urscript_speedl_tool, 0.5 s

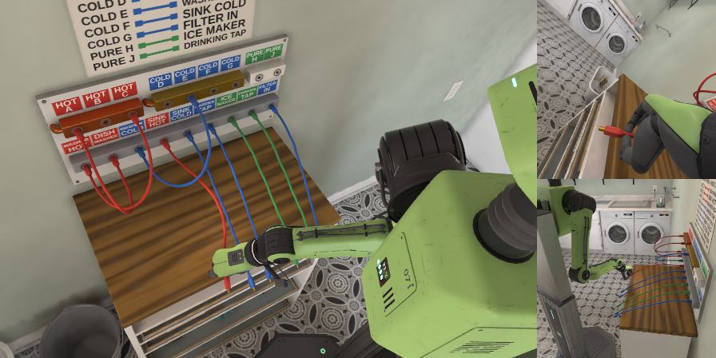R 17 1010 432, -10 97 22, -97 -5 -22, 0, tips 18 37 106, 19 53 108, 6 45 63, -10 43 56. Base. Camera 1904, 10 80 59, 99 -13 0

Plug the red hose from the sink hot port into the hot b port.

speedl(in_tool([-0.062, 0.067, -0.169, 0.05, 0.51, 0.90]), a=5)
rq_move(255)
set_thumb([0.000, 0.000, 0.000])
set_index([0.000, 0.000, 0.000])
set_middle([0.000, 0.000, 0.000])
set_ring([0.000, 0.000, 0.000])
set_base([0.000, 0.000, 0.000])
